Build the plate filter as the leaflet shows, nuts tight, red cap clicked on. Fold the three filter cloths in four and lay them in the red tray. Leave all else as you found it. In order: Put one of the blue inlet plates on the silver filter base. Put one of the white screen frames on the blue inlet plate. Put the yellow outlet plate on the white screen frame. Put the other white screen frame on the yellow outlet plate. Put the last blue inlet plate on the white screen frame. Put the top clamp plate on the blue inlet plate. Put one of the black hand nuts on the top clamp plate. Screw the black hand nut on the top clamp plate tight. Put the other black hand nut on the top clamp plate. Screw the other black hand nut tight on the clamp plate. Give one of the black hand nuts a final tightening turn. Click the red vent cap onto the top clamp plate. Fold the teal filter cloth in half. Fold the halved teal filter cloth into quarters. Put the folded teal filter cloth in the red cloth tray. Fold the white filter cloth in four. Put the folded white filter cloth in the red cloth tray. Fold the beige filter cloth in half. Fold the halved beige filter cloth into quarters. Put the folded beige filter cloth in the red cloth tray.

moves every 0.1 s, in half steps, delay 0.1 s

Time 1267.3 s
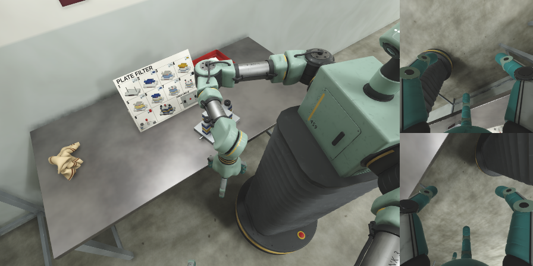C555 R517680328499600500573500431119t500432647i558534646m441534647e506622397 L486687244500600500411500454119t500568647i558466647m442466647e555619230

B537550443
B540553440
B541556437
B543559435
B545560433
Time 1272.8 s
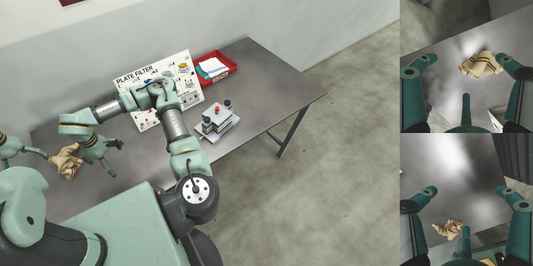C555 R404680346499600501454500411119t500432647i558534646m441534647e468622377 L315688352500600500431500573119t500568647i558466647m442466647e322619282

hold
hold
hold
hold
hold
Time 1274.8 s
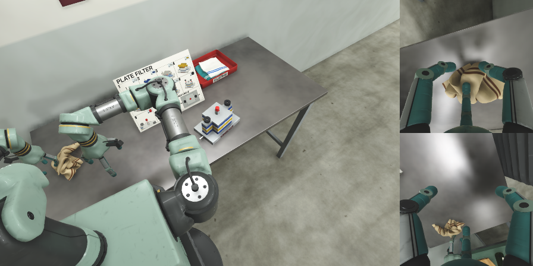C555 R404680347499600501454500411119t500432647i558534646m441534647e468622377 L313717359500600500425500567049t500536646i527485646m473484647e330637293

hold
Lt500501501i501499501m499499501
Lt500499501i503498501m497498501
Lt500499500m498499500
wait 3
L510498503
L513498506
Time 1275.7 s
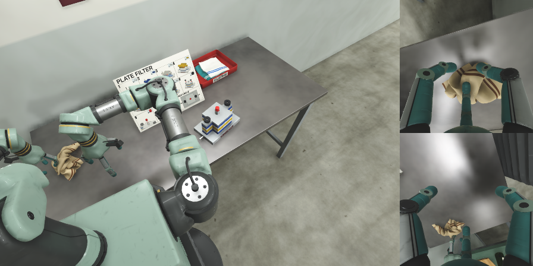C555 R404680347499600501454500411119t500432647i558534646m441534647e468622377 L313717359500600500425500567044t500530647i526485647m474485646e330637293

L519498512
L520498514
L521496516
L521494516
L522492517
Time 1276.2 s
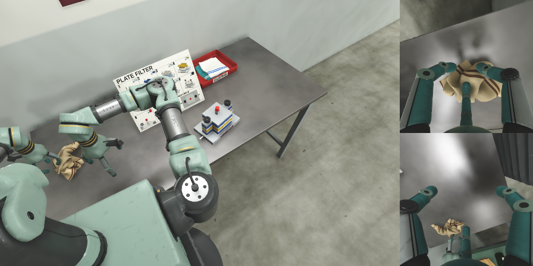C555 R404680347499600501454500411119t500432647i558534646m441534647e468622377 L315717361500600500426500567044t500530647i526485647m474485646e332637295

L522490517
L520486514
L517480511
L514470508
L509464501
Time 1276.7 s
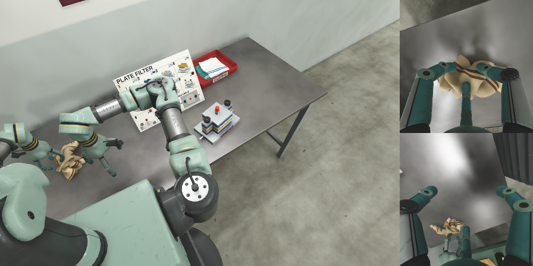C555 R404680347499600501454500411119t500432647i558534646m441534647e468622377 L319715365500600500425500567044t500530647i526485647m474485646e335636298

L502460493
L494460483
L484466474
L475474469
L469484465
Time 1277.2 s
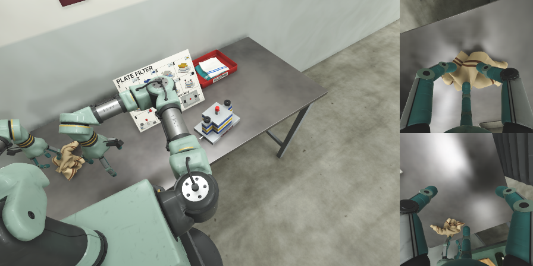C555 R404680347499600501454500411119t500432647i558534646m441534647e468622377 L318708364500600500425500567044t500530647i526485647m474485646e331632295

L470494466
L480498476
hold
hold
L503496497
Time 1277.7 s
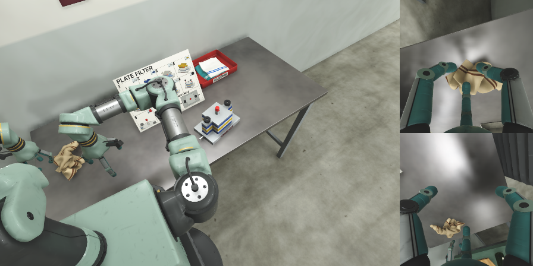C555 R404680347499600501454500411119t500432647i558534646m441534647e468622377 L313708359500600500426500567044t500530647i526485647m474485646e328632291

hold
hold
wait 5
L499510498
L497526497
L497542497
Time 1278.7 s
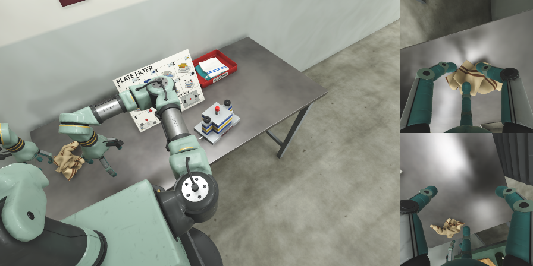C555 R404680347499600501454500411119t500432647i558534646m441534647e468622377 L312708359500600500425500567044t500530647i526485647m474485646e328632291

L499548496
L501548497
L504546499
L508542499
L511538500
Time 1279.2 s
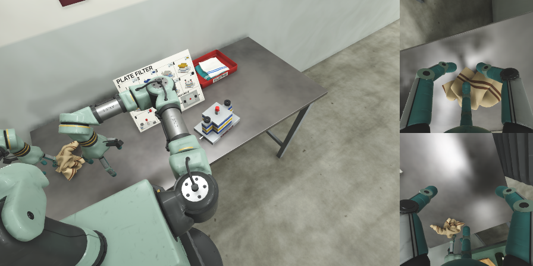C555 R404680347499600501454500411119t500432647i558534646m441534647e468622377 L312719359500600500425500567044t500530647i526485647m474485646e331639294

L511532500
L509526501
L509520501
L506514500
L506508498
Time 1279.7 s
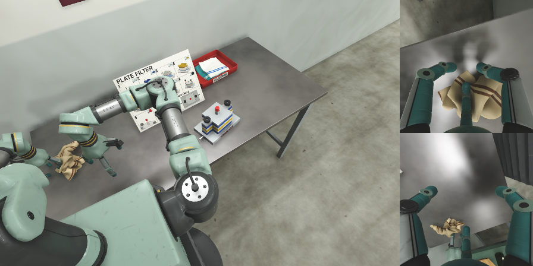C555 R404680347499600501454500411119t500432647i558534646m441534647e468622377 L313725360500600500426500567044t500530647i526485647m474485646e334642296

hold
hold
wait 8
L506500498
L506502498
L506506498
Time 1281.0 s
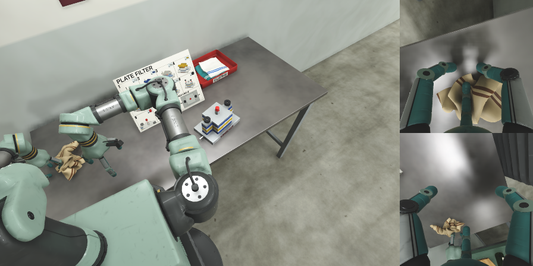C555 R404680347499600501454500411119t500432647i558534646m441534647e468622377 L313726360500600500425500567044t500530647i526485647m474485646e334643296

L503506497
L503506497
Lm499500501
R502498499
L503504497
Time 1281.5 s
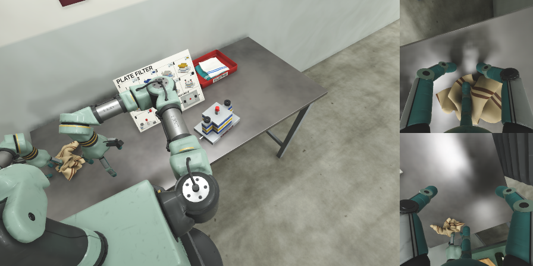C555 R404680346499600501454500411119t500432647i558534646m441534647e468622377 L313726360500600500425500567044t500530647i526485646m475485646e335644297

hold
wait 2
Lt500495500i496503500m502502501
Lm503502501
Lt500495500m503502501
Lt500495500i496502500m503502501
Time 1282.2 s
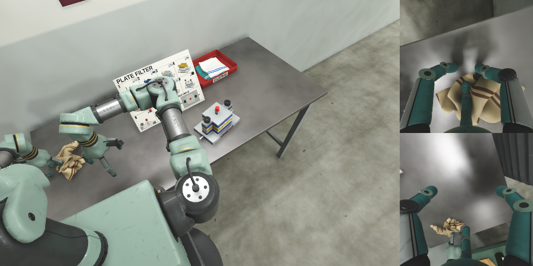C555 R404680347499600501454500411119t500432647i558534646m441534647e468622377 L313726360500600500425500567036t500525646i523487646m478486646e335644297

Lt500495500i496502500m503502501
Lt500495500i496502500m503502501
Lt500495500i496502500m503502501
Lt500495500i496502500m503502501
Lt500495500i496502500m503502501
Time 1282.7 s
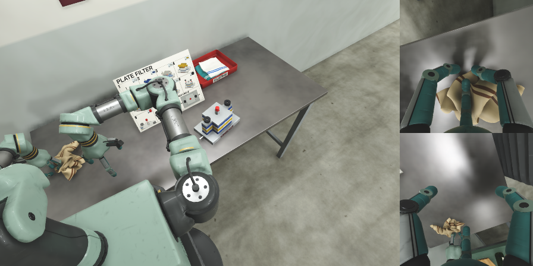C555 R404680347499600501454500411119t500432647i558534646m441534647e468622377 L313726360500600500425500567023t500518646i518490646m484490646e335644297

Lt500495500i496502500m503502501
Lt500495500i496502500m503502501
Lt500495500i496502500m503502501
Lt500495500i496502500m503502501
Lt500495500i496502500m503502501
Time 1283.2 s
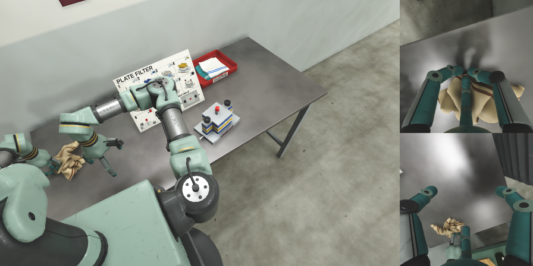C555 R404680347499600501454500411119t500432647i558534646m441534647e468622377 L313726360500600500425500567009t500511646i513493646m490493646e335644297

Lt500496500i496502500m503502501
Lt500495500i496503500m503503501
Lt500495500i496503500m503503501
Lt500494500i495503500m501502501
Lt500498499i498501499m500502500
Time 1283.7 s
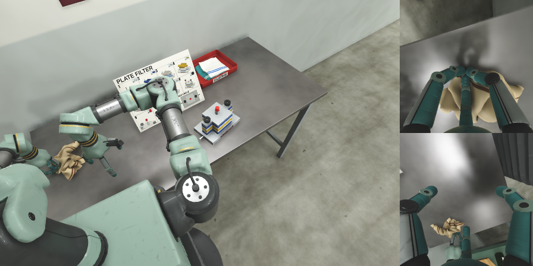C555 R404680346499600501454500411119t500432647i558534646m441534647e468622377 L313726360500600500425500567002t500507648i510494648m494495647e335644297

Lt500493496i492504496m506505496
Lt500489494i488507493m511508493
Lt500487494i486508492m513509493
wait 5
Li485507492
hold
hold
hold
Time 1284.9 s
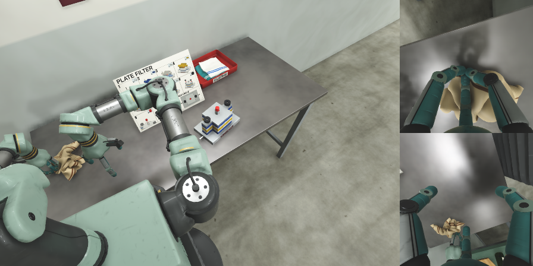C555 R404680347499600501454500411119t500432647i558534646m441534647e468622377 L313726360500600500425500567000t500506648i511498647m495494647e335644297

hold
hold
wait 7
Lt500483490i477506486m519515485
L503504492t500474481i466512473m530522471
L503498492t500469475i461515464m535525462
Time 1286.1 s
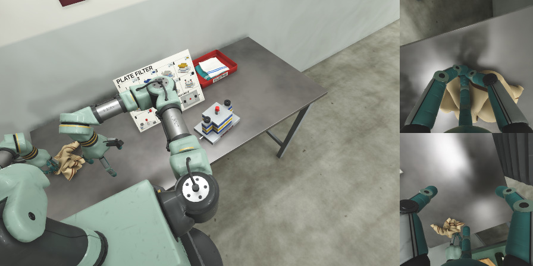C555 R404680347499600501454500411119t500432647i558534646m441534647e468622377 L313726360500600500425500567000t500504647i510501646m496493647e335644297

L504486494m530524465
L504476494t500472477m524525469
L505466496t500483486i471501478m511523481
L506464493t500487489i475499481m506523485
L507464491t500487489i474500480
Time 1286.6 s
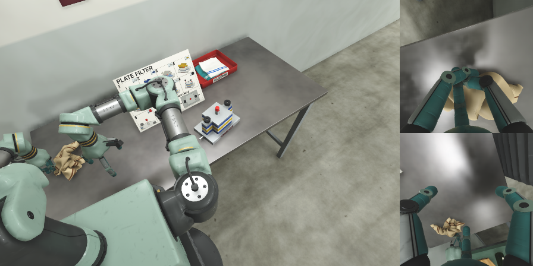C555 R404680347499600501454500411119t500432647i558534646m441534647e468622377 L313724360500600500426500567020t500486637i500516637m522493632e333641295

L507466491t500519511i504482509m474506515
L507468491t500519510
Li502482507
hold
L506492498
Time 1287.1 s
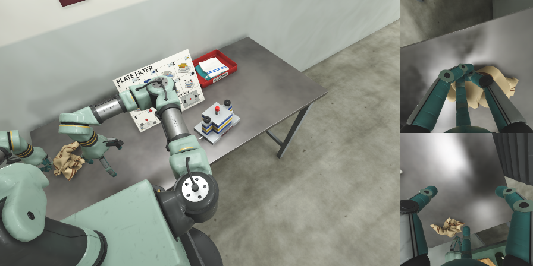C555 R404680347499600501454500411119t500432647i558534646m441534647e468622377 L313719359500600500426500567005t500498644i510511645m513495639e330638293

hold
Li493487501
hold
hold
Lm484503507
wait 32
L503492497t500505503i496492501m487499507
L502488495t500512504i501489502m481495508
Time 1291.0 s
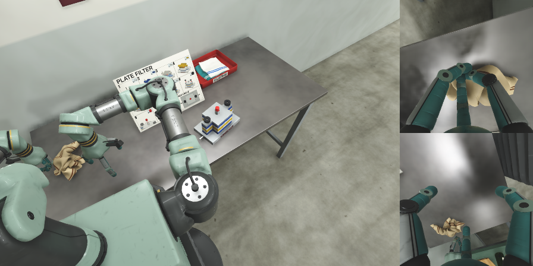C555 R404680347499600501454500411119t500432647i558534646m441534647e468622377 L314718359500600500425500567003t500500644i511510646m512494640e330638293

L502480493t500524503i512483502m471489508
L499476492t500526502i518480500m469488505
L498470490t500523500i515481499m473493501
L498468488t500512499
L498468488t500506499
